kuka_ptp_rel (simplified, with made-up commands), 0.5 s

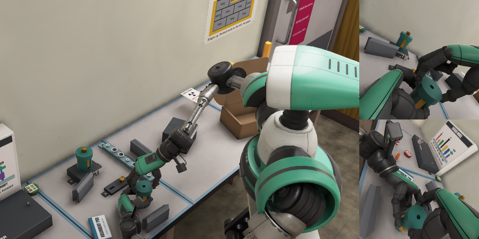R joints 55 64 -85 130 24 -62 64, 388 -150 81, 5 -6 -100, 96 27 3, 48, tips 16 14 124, 24 77 125, 7 78 125, -10 43 56, -22 42 51. L joints 36 16 -67 65 131 -38 -22, 390 -150 39, -54 -78 -30, -82 57 0, 44, tips 15 -16 124, 23 -75 126, 5 -76 125, -10 -43 56, -22 -42 51. Torso joints 411. Base. Camera 345 1023 1220, -4 -81 -58, -100 -2 9

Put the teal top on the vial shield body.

R: PTP_REL {A1 -4.79, A2 -11.64, A3 5.43, A4 -3.69, A5 -2.65, A6 -26.88, A7 25.43}
R: GRIP(51.0)
R: SET_thumb({thumb_x -2.9, thumb_y -47.0, thumb_z 15.8})
R: SET_index({index_x 2.9, index_y 24.2, index_z 6.0})
R: SET_middle({middle_x 0.6, middle_y 23.6, middle_z 7.5})
L: PTP_REL {A1 -0.06, A2 0.16, A3 -0.11, A4 0.42, A5 -0.11, A6 0.27, A7 0.13}
L: GRIP(29.4)
